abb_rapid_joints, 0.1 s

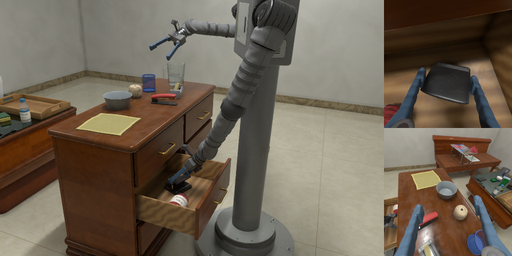R joints -43 63 40 122 113 -49 140, 461 -409 652, 70 50 -51, 68 -69 26, 124. L joints 20 -2 -100 36 -28 -33 -82, 365 -49 67, 55 -29 -79, -65 -74 -19, 109. Camera 426 1412 956, -8 -92 -38, -100 7 2
T_ROB_R: MoveAbsJ [-42.8,62.6,40.5,121.7,113.2,-49.1,139.9], vmax, fine, tool0;
T_ROB_R: g_MoveTo 124.0;
T_ROB_L: MoveAbsJ [20.1,-1.6,-100.2,36.4,-28.1,-33.1,-82.3], vmax, fine, tool0;
T_ROB_L: g_MoveTo 108.6;

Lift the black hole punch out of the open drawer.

T_ROB_R: MoveAbsJ [-42.9,62.6,40.5,121.8,113.1,-49.1,140.0], vmax, fine, tool0;
T_ROB_L: MoveAbsJ [22.5,8.3,-100.2,59.0,-14.6,-44.3,-92.6], vmax, fine, tool0;
T_ROB_L: g_MoveTo 99.2;
